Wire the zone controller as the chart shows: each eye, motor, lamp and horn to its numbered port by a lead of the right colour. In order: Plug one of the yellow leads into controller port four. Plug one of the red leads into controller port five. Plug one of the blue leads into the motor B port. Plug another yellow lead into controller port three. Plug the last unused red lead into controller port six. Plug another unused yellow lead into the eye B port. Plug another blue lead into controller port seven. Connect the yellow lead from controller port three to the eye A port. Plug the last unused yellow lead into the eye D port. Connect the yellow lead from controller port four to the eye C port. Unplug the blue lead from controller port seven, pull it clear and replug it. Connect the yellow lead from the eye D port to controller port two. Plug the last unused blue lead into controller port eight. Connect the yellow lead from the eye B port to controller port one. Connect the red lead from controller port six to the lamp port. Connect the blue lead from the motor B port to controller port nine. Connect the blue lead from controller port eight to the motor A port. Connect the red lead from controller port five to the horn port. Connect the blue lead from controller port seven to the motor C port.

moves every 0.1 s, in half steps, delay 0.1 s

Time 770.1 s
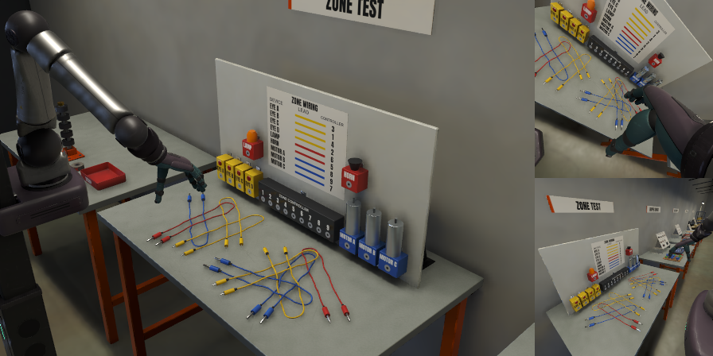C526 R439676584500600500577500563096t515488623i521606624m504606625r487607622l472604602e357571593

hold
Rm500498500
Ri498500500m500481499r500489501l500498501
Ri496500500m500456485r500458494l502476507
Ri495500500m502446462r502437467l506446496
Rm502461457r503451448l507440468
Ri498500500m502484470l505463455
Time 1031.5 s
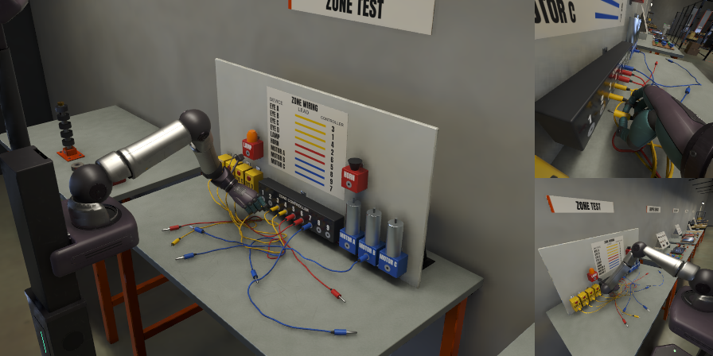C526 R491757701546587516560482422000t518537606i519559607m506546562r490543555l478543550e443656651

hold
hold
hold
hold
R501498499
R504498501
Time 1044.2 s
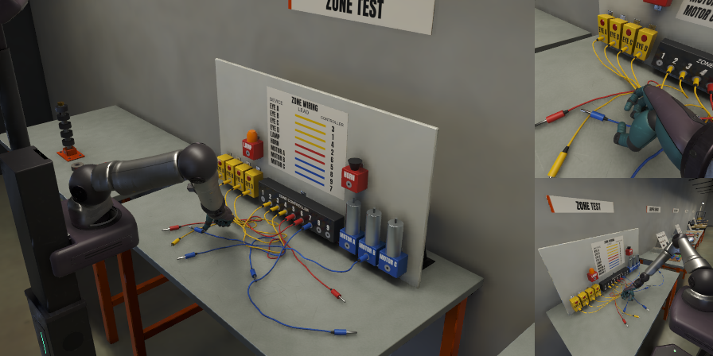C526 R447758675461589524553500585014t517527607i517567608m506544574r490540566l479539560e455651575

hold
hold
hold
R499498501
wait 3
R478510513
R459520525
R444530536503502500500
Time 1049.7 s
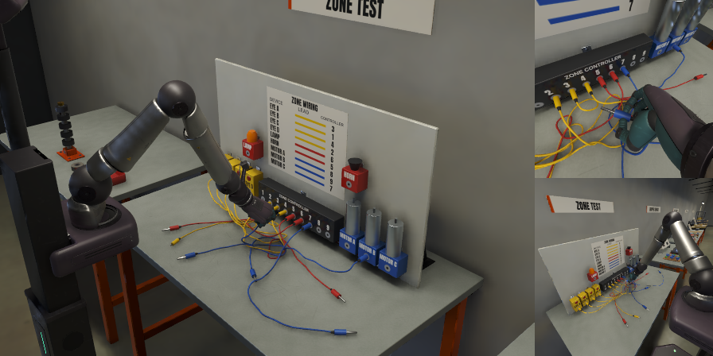C526 R496745660494585552594523473002t518534606i519558608m507545563r490543555l478543550e439619612

R623524452505568510500
R615530458505562507500
R606536468503556505500
R583544482503542503500
R559550497501528501500
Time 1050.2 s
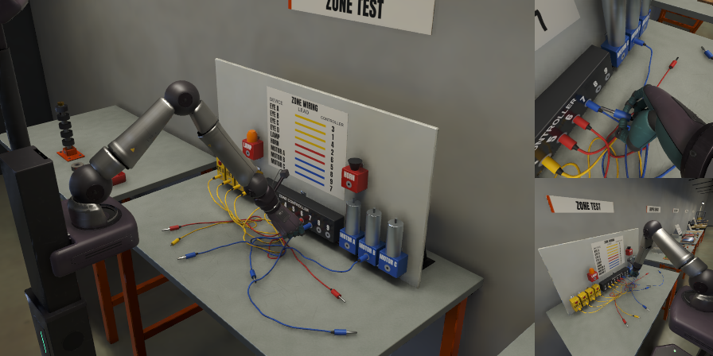C526 R521752651513583554570531435002t518534606i519558608m507545563r490543555l478543550e438635644

R534542501
R516528501t502519489
Rt501515492i503483489m500500499
Rt501511495i503487492m500501498r500501499
Rt501508496i502490494
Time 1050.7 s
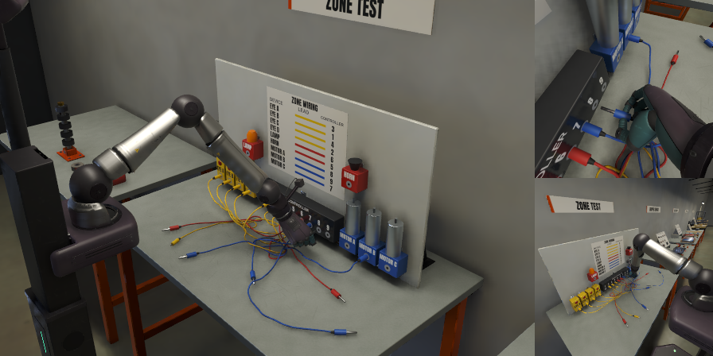C526 R528758652517583553564531430003t518534606i519558608m507545562r490543555l478543550e439643649

Rm499500500
Rt500508496m500499501r500499500
hold
R498498496
hold
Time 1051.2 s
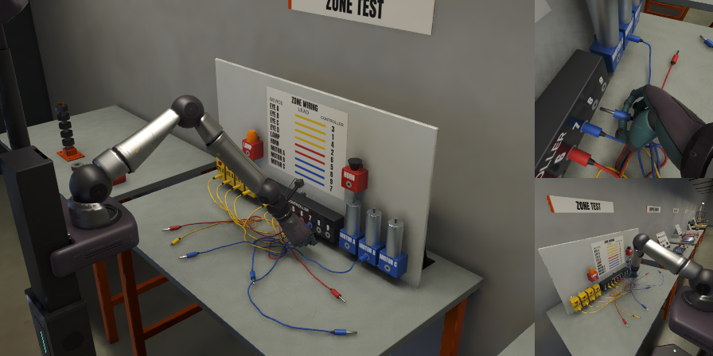C526 R528758652517583553564531430003t518534606i520558608m506545562r490543555l478543550e439643649

hold
R500498497
hold
hold
hold
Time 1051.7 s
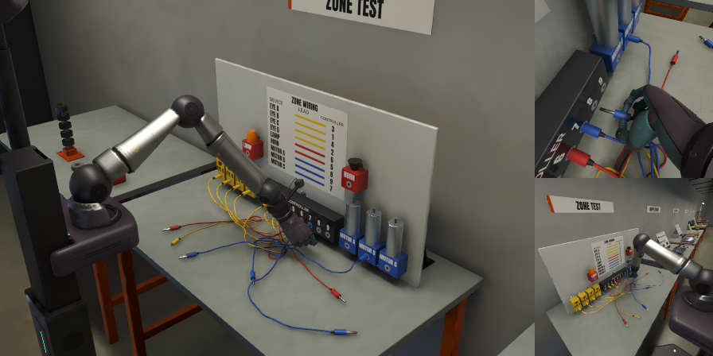C526 R528758651517583553564531430003t517534606i520558608m507545562r490543555l478543550e439643649

hold
R501498499499502501500
R507498501497504503500
R509496505496506504500
R510498506
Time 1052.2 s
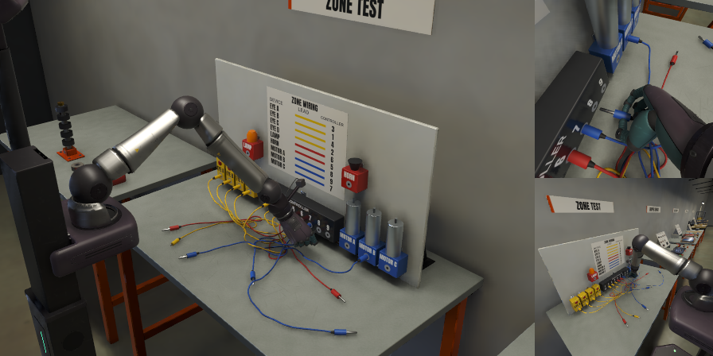C526 R529758651517584551562531428003t517534606i520558608m507545562r490543555l478543550e437646653

R509496508t502508496r500500501l501499501
R509498505
R507498507
R507498507
R506498505
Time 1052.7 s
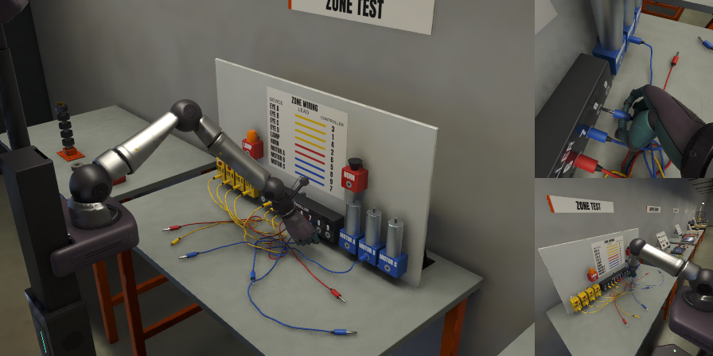C526 R531758653517585551561531427003t518533606i520558608m507545562r490543556l478542551e436649656

R506496505
R504496504
R503496503
hold
hold
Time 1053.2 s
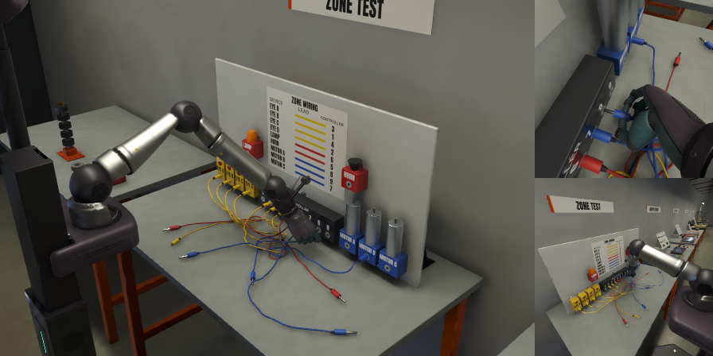C526 R532757655517585551561531427003t518533606i520558608m507545562r490543556l478542551e436650657

hold
R499498499
hold
hold
R500498500
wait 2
R503498503
R503498505
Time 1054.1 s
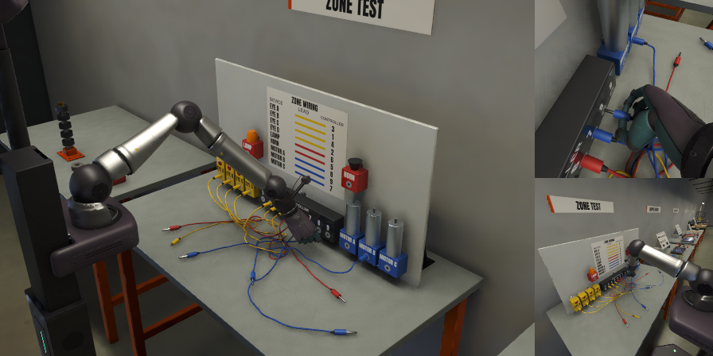C526 R532757655517585551561531427003t518533606i520558608m507545562r490543556l478542551e436650657

R506496508t502509496i501489493
R509496511500500500500t502512494i501486491
R512496513t503514493i501484490
R514496518t503516492i501482488
R514498515t504518490i504481487
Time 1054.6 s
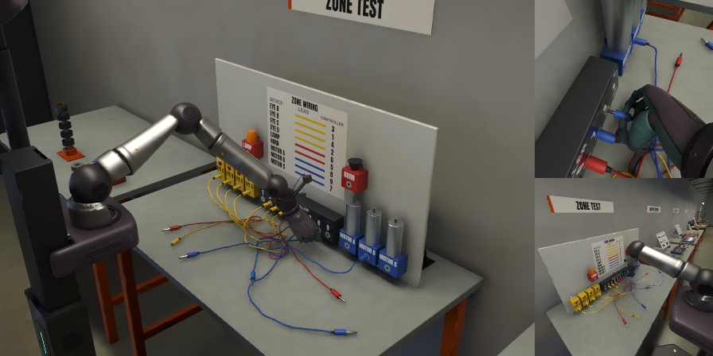C526 R533757657517585550561531427003t518534606i518558607m507545562r490543556l478542551e436653658

R512498513t504520488i505480486
R514496515t504520489
R517496517
R518496519
R519496517
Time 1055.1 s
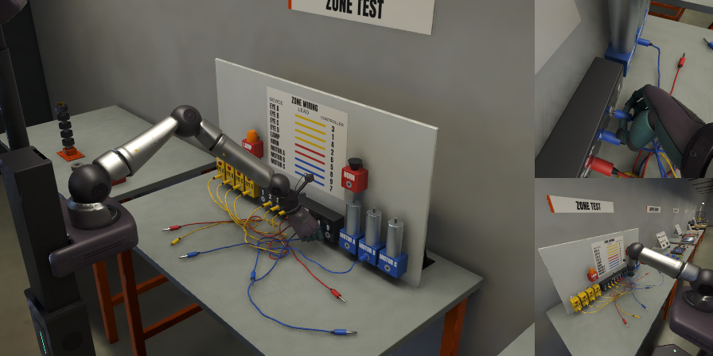C526 R535757658517585550561531427002t517534605i518558607m507545562r490543556l478542551e436655659

hold
R508496509
hold
R508496509
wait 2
R502496504
R496496499t504515493i504484491
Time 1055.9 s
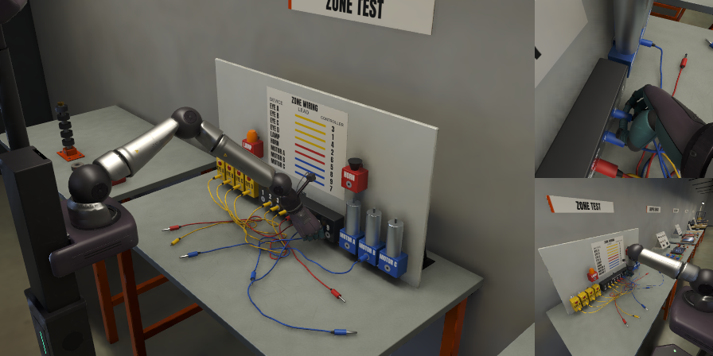C526 R536757659517585550561531427002t517534605i518558607m507545562r490543556l478542551e436656659

R494496498t501505498i501494497
Rt500499500i500501500
Rt500497500i500502500
Rt500496500i500502499
hold
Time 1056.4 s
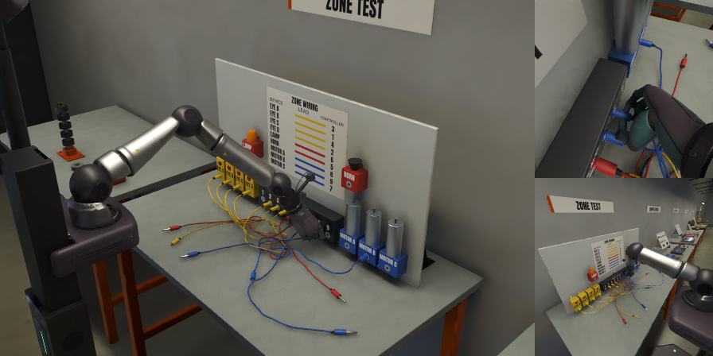C526 R536757659517585551561531427007t517531606i518561608m507545562r490543556l478542551e436655659

Rt500500499
hold
Rt500501500
R497496497
R494494495i500499500
R475476492499490499500
R454460489499478499500t499498500i499502500m500499502r500499502l500499501
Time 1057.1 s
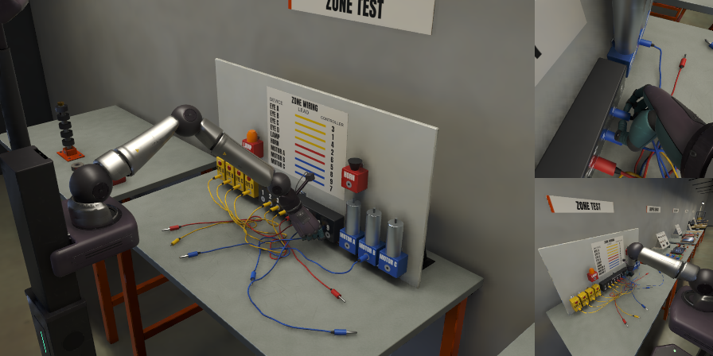C526 R534756658516585550562531428008t517531606i518563608m507545562r490543556l478542551e435653659

R430454491497458497500i499503500m500499507r500497503l500499503
R414460501497440497500t500498501m500499509r500498506l500499503
R408470510497428495500m500499507r500500504l501499506
R412476515498422493500m500500505r500500503
R417478518498422493500r500500502l501499504
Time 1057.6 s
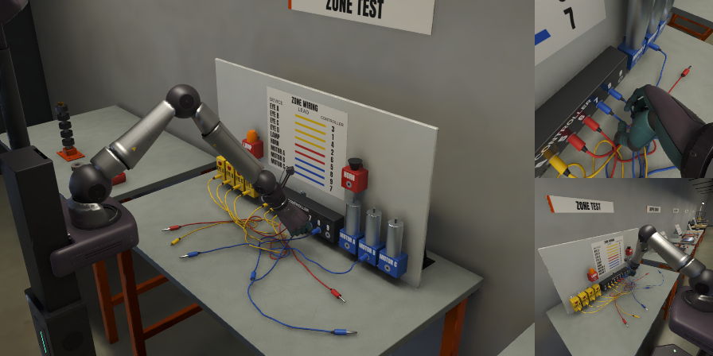C526 R517750658498586551586528457011t517529606i517566608m507543572r490541562l479540557e440629633

R420478520500422492500r500500502l500500502
R422482519500420492500r500500502l500500501
R422486519502420491500m500500501r500500502
R425488519504422493500
R423492517502422494500r500500501
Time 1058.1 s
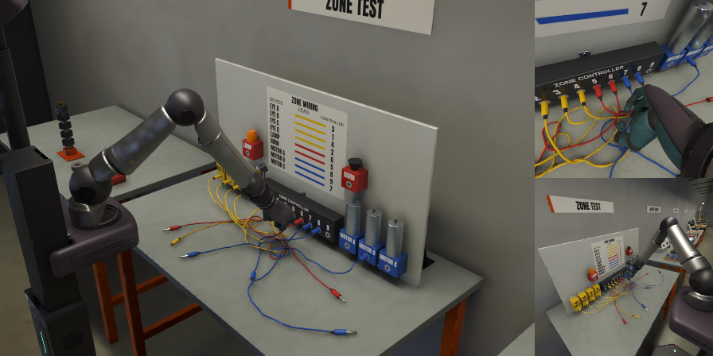C526 R500747662476587543597522509011t517528607i517566608m507543574r490541565l479539559e445625601

R426494517502422494500
R424496516504422496500
R426496517505422494500
R424498516507422495500
R424498516505422497500e513522485
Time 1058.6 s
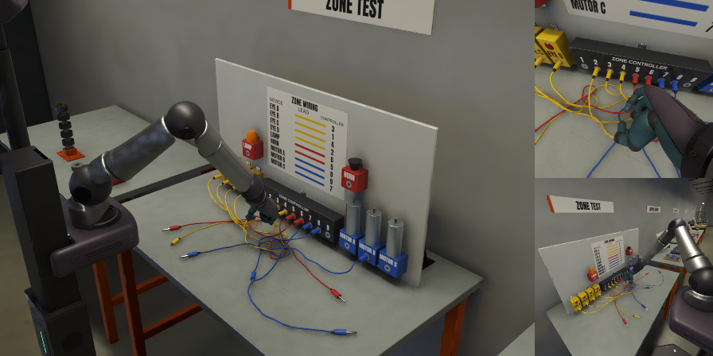C526 R484746665460588526578517560011t517528607i517566608m507543574r490541566l479539559e448629590

R426498517505424497500e513520498
R425500519505424497500
R425500519507424498500
R423500517507422498500
R422502519507422498500
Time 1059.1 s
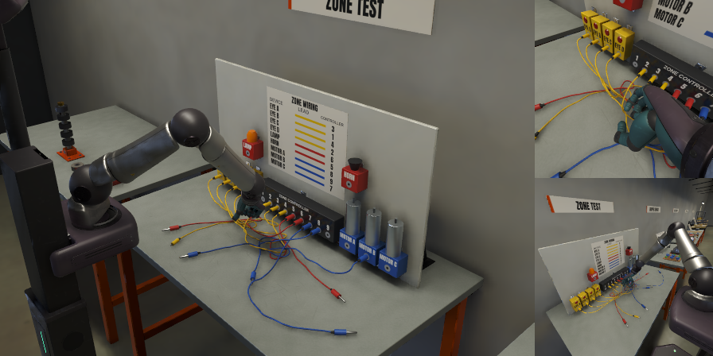C526 R469746668453588505534513593011t517528607i517566608m507543574r490541566l479539559e450634590

R423504517507424498500
R422506519507424501500
R419506519506424502500
R417508518506422502500
R416510519506422502500
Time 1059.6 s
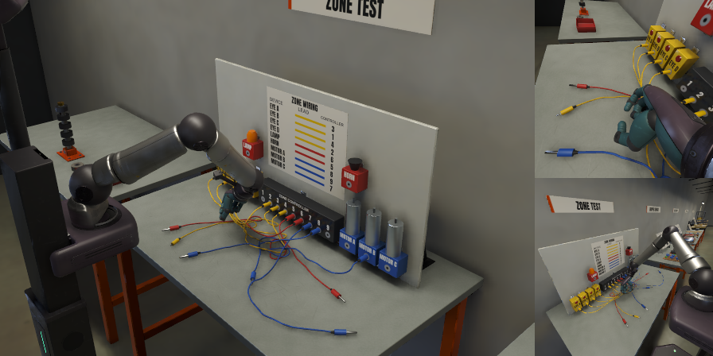C526 R453747671456588483480508598011t517528607i517566608m507543574r490541566l479539559e454639598

R415512518506424502500
R410514519506424505500
R408516520506424505500
R405522520506424505500
R406528518504426504500
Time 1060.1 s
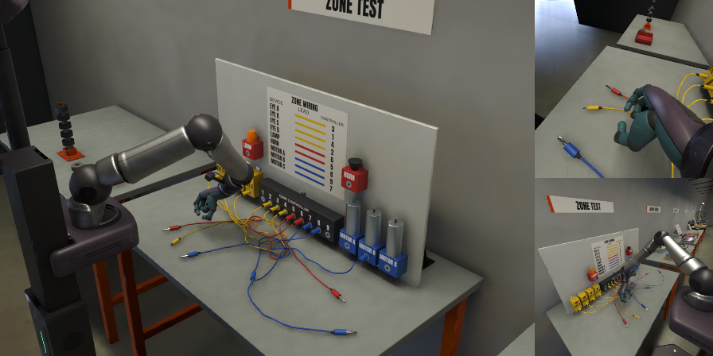C526 R435751675468588466431503572011t517528607i517566608m507543574r490541566l479539559e456645613

R416538516503438505500
R430544513502454504500
R456536507500474503500
R477520501
R493506499500496500500
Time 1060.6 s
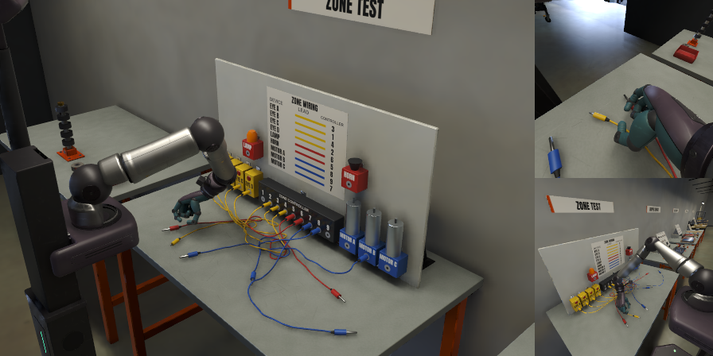C526 R422758677478588458412500547011t517528607i517566608m507543574r490541566l479539559e455652625

hold
hold
R489508479
R478518459500504500500
R471530445500506500500
R470538444503506500500
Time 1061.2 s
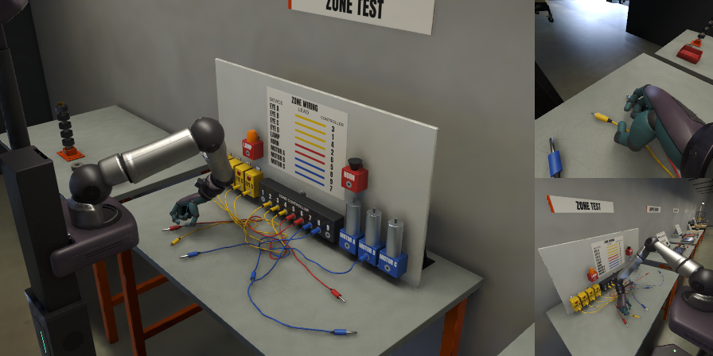C526 R420760673478588458412500548011t517528607i517566608m507543574r490541566l479539559e456652623

R475542453503504500500
R481542464
R489536479500502500500
R495530490
R497518497
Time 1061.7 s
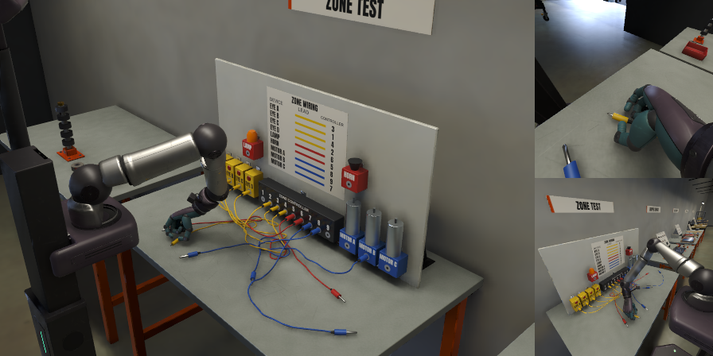C526 R416769666477588459413500550011t517528607i517566608m507543574r490541566l479539559e458657620

hold
R499502499
Rt501505500i501495500
Rt500505500
Rt500504500i501495500
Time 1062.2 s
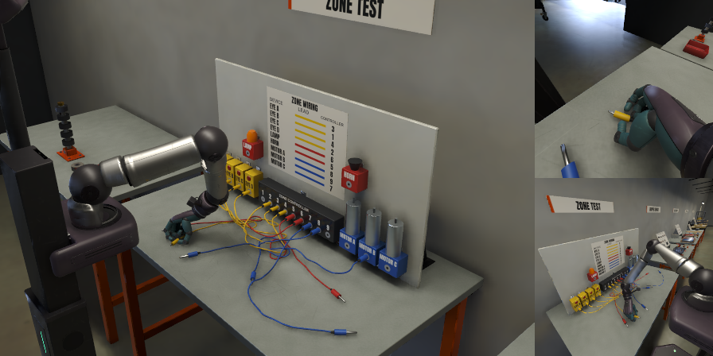C526 R416770666477588459413500550007t518531607i518563608m507543574r490541566l479539559e458657621

R500500497i501495500
Rt500501500i500495500
Rt500502500i499500500
Rt500501498i500497498m500500499
Rt500505497i501494496m500500497r500500497l500500498
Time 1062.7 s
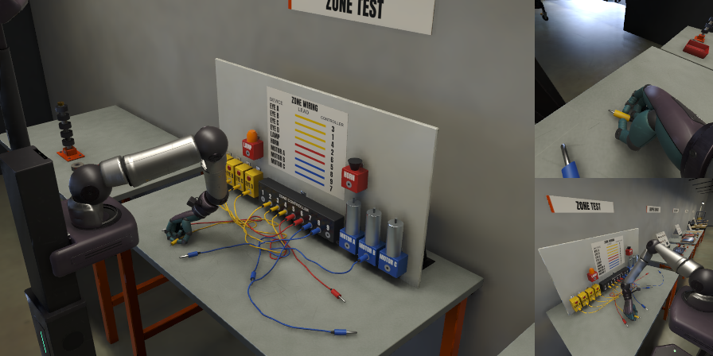C526 R416770666477588459413500550002t518534607i518559608m507543574r490541566l479539559e458657621

R499500499t501506496i502492495
R499500499t501503498i501496498m500500497r500500497l501500497
Rt501503499i501496499m500500497r500500497
R499500499i500496499m500500497l501501498
Rt500503499m500500497r500500497l500500498
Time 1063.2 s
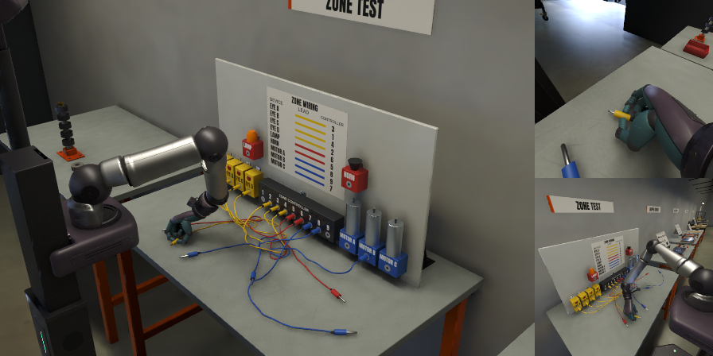C526 R416771666477588459413500550001t518534606i519557607m507544569r490540561l479540556e458658621

R499502499m500500497l500500498
Rm500500497r500501497l500500498
Ri501495498m500500497l500501498
Rt500504498l500501498
Rt500506498i501493497m500501498r499501498
Rt500507497l500501499
R501490499500502500500t501512494i503488493m500501500r499501500
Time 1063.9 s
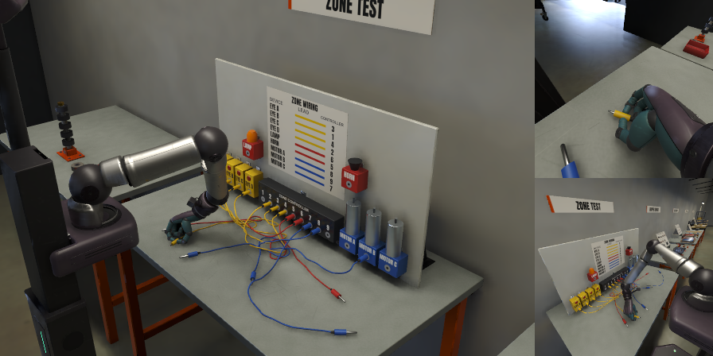C526 R416771666477588460413500550001t518534606i519557607m507544563r490542556l478541552e458658621

R503468500500504500500t502519489i504482488r500501500
R510446504501520501500
R523434510503542503500t502516492i503485491m500501498r500501499l500500499
R535434515503562505500t501511495i502489494r500501498l500501499
R548442518504572504500r500501499
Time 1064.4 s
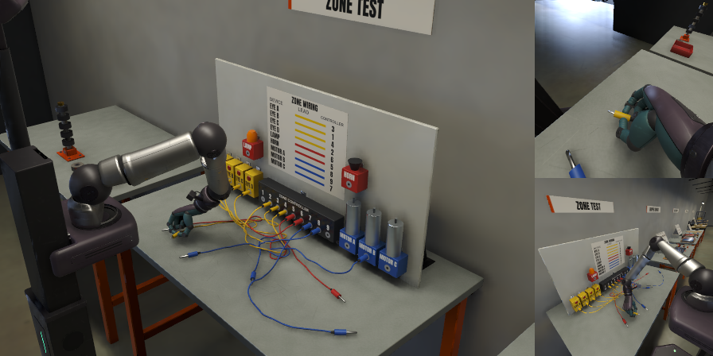C526 R419761667468588466425498566001t517535606i518556608m507546562r490543556l478542551e458651612

R552452522506576505500
R554460524506576505500t501510495i502490494
R554466524507578504500t502512494i503488493m500499501l500499500
R552470522507578504500t501510495i502490494
R551474521507578501500t502512494i503488493
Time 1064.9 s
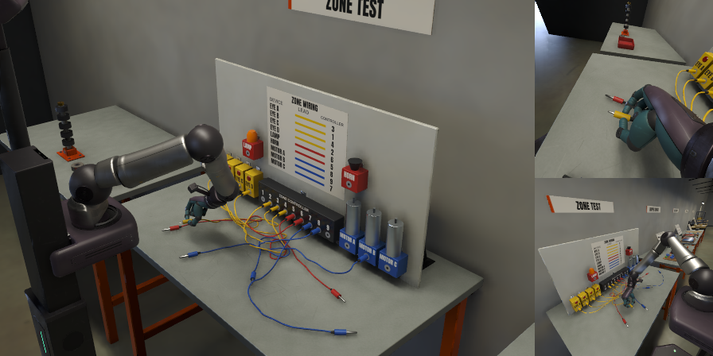C526 R429753674453588492470493595001t517535606i518556608m507545563r490544555l478542550e457646592

R549476523507578501500t502514492i503486491
R549478523507576501500t503517491i504484490
R548480521508576500500t502514492i503486491
R547482523507576498500t503516491i504484490
R544484523507578498500t503519489i504482488
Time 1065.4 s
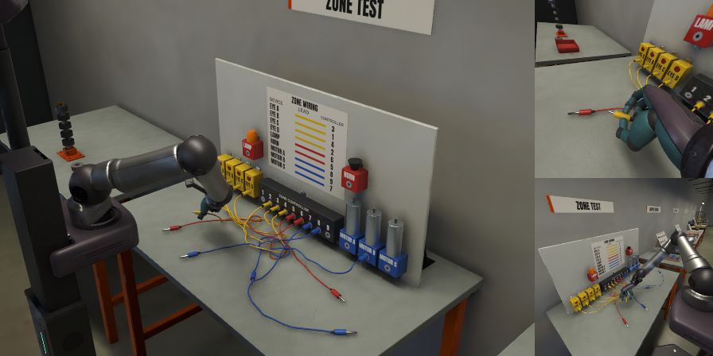C526 R440748680457587522525488596001t517535606i519556608m507545563r490544555l477542550e454649576

R544486523505578497500t503521488i505480486
R544488523507578495500t503522487i505480485
R544490526507578495500e506616452
R544492526505578494500e510630474
R543494527505578494500e516630503
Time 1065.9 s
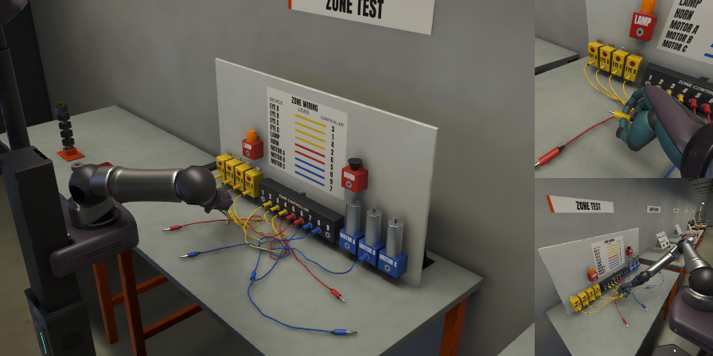C526 R451746686478587545572484568000t517535606i519556608m507545563r490544555l477542550e455667565

R544496529504578493500e521620537
R543498530504578493500e525606568
R543500533502578491500e528594595
R543502536502578491500e525584619
R545504537502578491500e519576635
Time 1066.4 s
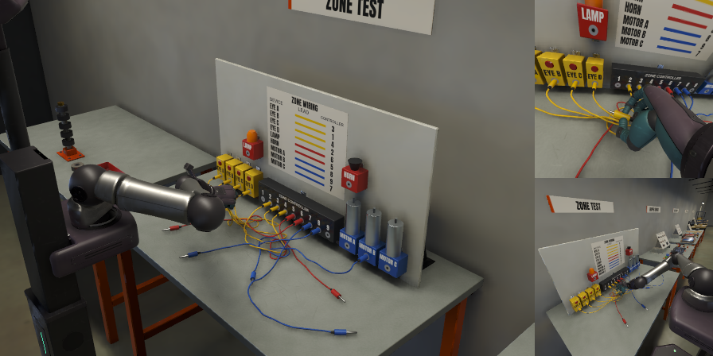C526 R462746692509586550596479519000t517535606i518556608m507545563r490544555l477542550e459689577

R545508537500578492500e511566647
R545510540500578492500e502560651
R546512541498578490500e492554653
R548516543497578492500
R549520544497578492500
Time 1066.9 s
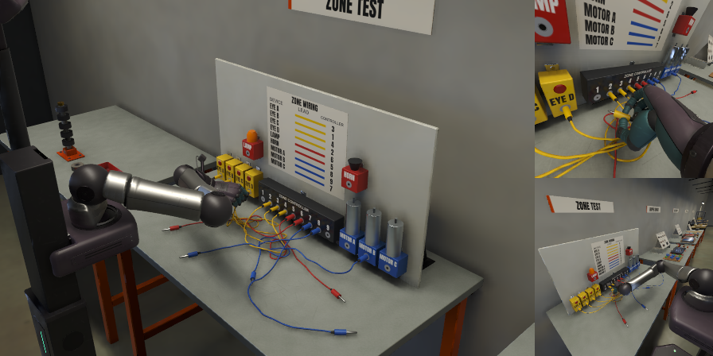C526 R473748700538585537590474466000t517535606i518556608m507545563r490544555l478542550e460701607

R552526547495578493500
R546534544495568493500
R540544536497552495500t503519488i505480486
R528542525498534496500t503520488i505480485
R516528512t503521487i505479484
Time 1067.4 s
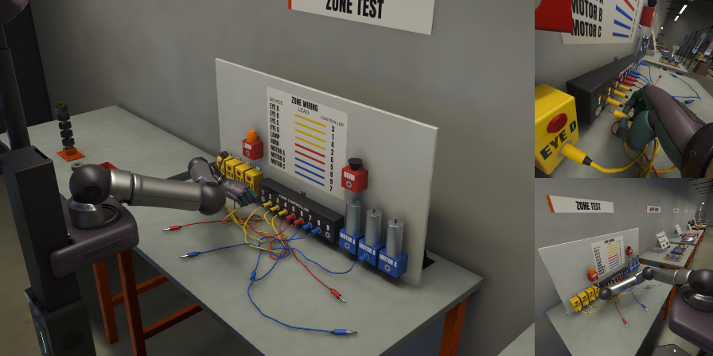C526 R483755707553584513566469431000t517535606i518556608m507545563r490544555l478542550e452707632

hold
Rt502517490i504482487m500501499
Rt502513493i503486491r500500499l501501499
Rt501509495i502489493
R501498499l501500500
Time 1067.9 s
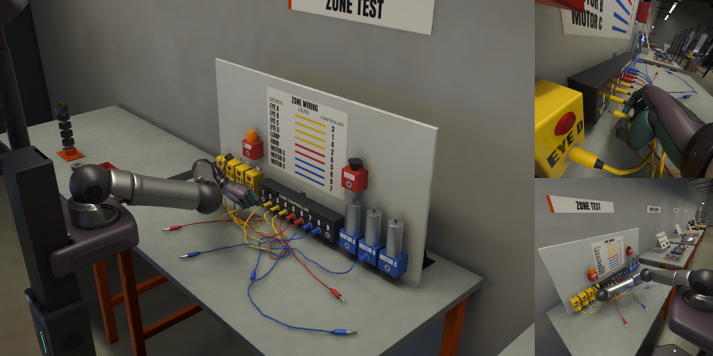C526 R484757708554583512563469429001t517535606i518556608m507546562r490544555l478542550e451708634

R503498503
R506500505499500501500
R506500508e494504510
R507500507
R509498505
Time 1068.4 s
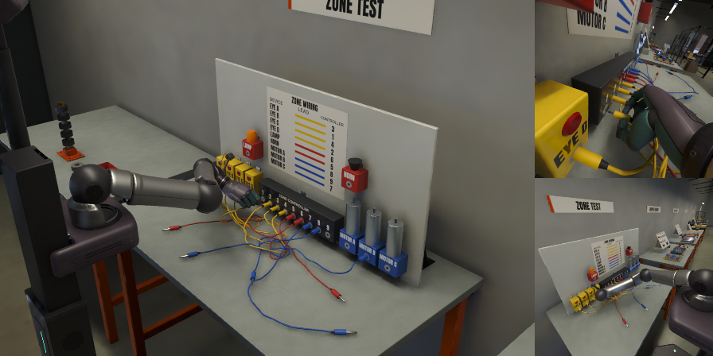C526 R485758709553584511564469429001t517535606i519556608m507546562r490544555l478542550e450708635

R509498505m500499501r500500501l500500501
R507496507
R506496505
R506496505t502511495i502488492
R500500497t503514493i503485490
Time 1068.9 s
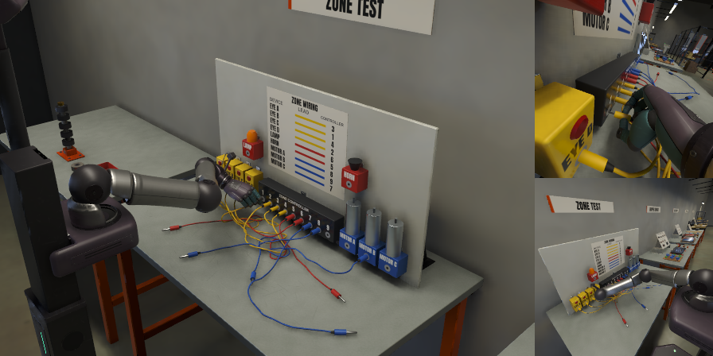C526 R486757710553584511563469429001t516535606i520557608m507545563r490544556l478542551e450708636

Rt504515493i502484489
hold
hold
R500498497t504515492
hold
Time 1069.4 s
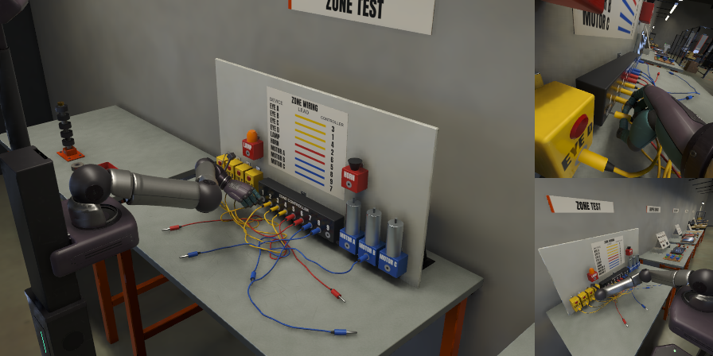C526 R486757710553584511564469429001t516535606i519556608m507545563r490544556l478542551e450708636

R500498497t504513494i503486491m500501499
R494498492t503509496i502489493
R489498488500504500500
R488496489501514499500
R490496496501524499500
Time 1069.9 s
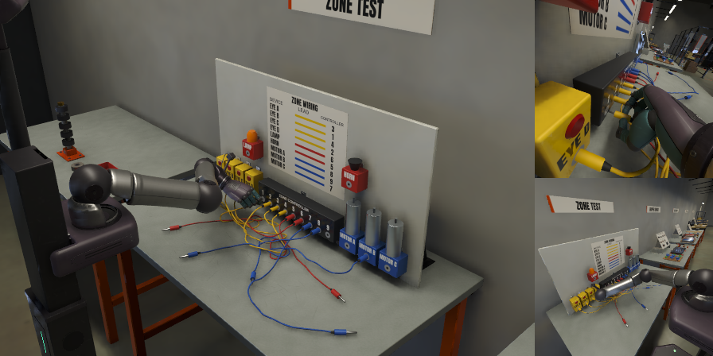C526 R485757709554584510562469428001t517534606i519556608m507546562r490544556l478542551e450708636

R494496500501524499500
hold
hold
hold
hold
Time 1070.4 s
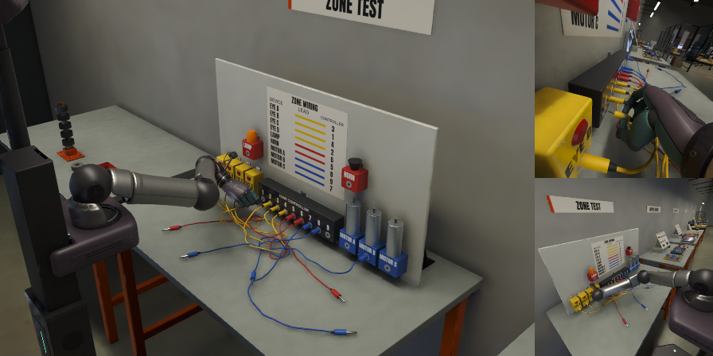C526 R485757709555583505554469422002t517534606i519556608m507546562r490544556l478542551e447708640

hold
hold
R500498497500496500500
R500498497500490500500
R500496497500488500500
R501496499500486500500
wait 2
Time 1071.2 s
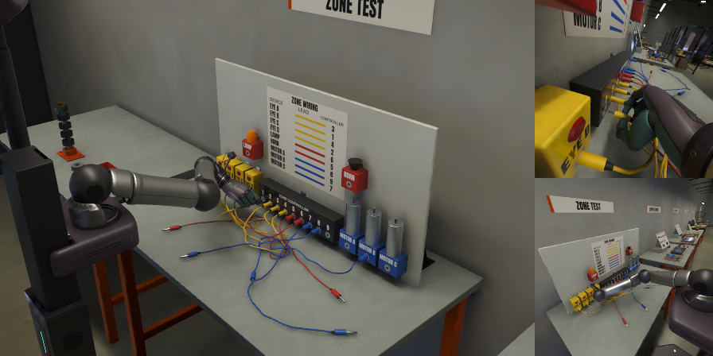C526 R485757709554583508559469425002t517534606i519556608m507546562r490544556l478542551e449708637

hold
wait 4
R501500501
R503500503
R503500503
R506498502
